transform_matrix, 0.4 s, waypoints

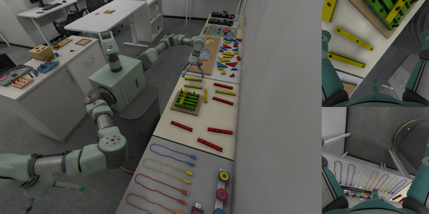R 165 -586 198, 0 0 -100, 0 100 0, 142, tips 0 -108 127, 96 55 129, -96 55 129. L 313 420 118, -6 -38 -92, -16 -91 39, 142, tips 0 101 134, 88 -51 134, -87 -50 134. Base. Camera 621 -488 838, -36 55 -75, 87 49 -5
right matrix: -1.000 0.000 -0.002 0.165 0.000 1.000 0.001 -0.586 0.002 0.001 -1.000 0.198; gripper: 0.142; thumb: 0.000 -0.108 0.127; index: 0.096 0.055 0.129; middle: -0.096 0.055 0.129
left matrix: 0.986 -0.156 -0.062 0.313 -0.167 -0.909 -0.382 0.420 0.003 0.387 -0.922 0.118; gripper: 0.142; thumb: 0.000 0.101 0.134; index: 0.088 -0.051 0.134; middle: -0.087 -0.050 0.134
base: 0.000 0.000 0.000

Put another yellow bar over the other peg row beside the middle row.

right thumb: 0.000 -0.109 0.127; index: 0.096 0.055 0.128; middle: -0.096 0.055 0.128
left matrix: 0.962 0.253 0.097 0.324 0.271 -0.899 -0.344 0.500 0.000 0.358 -0.934 0.092; middle: -0.088 -0.051 0.134
